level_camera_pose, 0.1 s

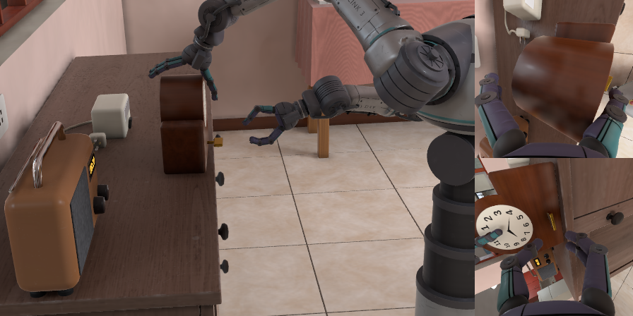R 8 487 1339, -93 35 -10, 36 93 -10, 26, tips 0 -19 96, 8 18 97, -8 19 97. L -123 395 1340, -47 86 20, 88 46 11, 83, tips 0 67 84, 8 -63 88, -8 -63 88. Camera 539, -1 38 93, 100 4 0
R502622585407535490536593490026t500500500i500500500m500500500 L469599585453586520588546511083t500500500i500500500m500500500

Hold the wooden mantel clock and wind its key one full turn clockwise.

R504621585407535490536593490027m500501500 Lt500498502i500501500m500501501
